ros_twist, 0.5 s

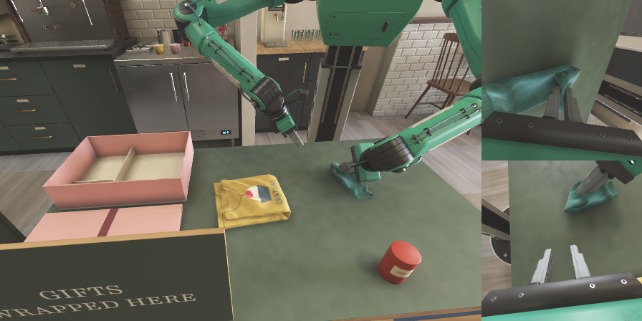R 440 -176 120, -17 55 -82, 96 29 -1, 30. L 465 3 43, -62 -20 -76, -72 -23 65, 9. Base. Camera 1126 -215 541, -77 -18 -61, -22 98 -2

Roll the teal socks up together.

right_twist: {linear: {x: 0.000, y: 0.000, z: 0.000}, angular: {x: 0.00, y: 0.00, z: 0.00}}
right_gripper: {position: 0.030}
left_twist: {linear: {x: 0.016, y: 0.009, z: -0.012}, angular: {x: -0.05, y: 0.18, z: 0.16}}
left_gripper: {position: 0.008}
cmd_vel: {linear: {x: 0.000, y: 0.000}, angular: {z: 0.000}}
